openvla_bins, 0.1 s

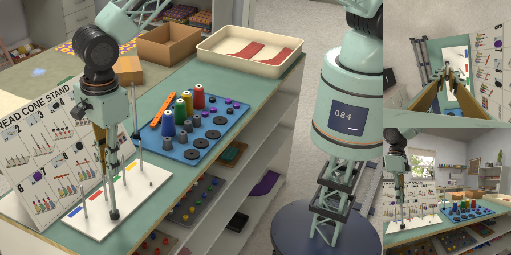R -217 105 1196, -1 84 54, -69 -40 61, 12. Base. Camera 931, 1 -84 -54

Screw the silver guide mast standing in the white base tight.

128 128 128 128 128 128 32 128 128 128
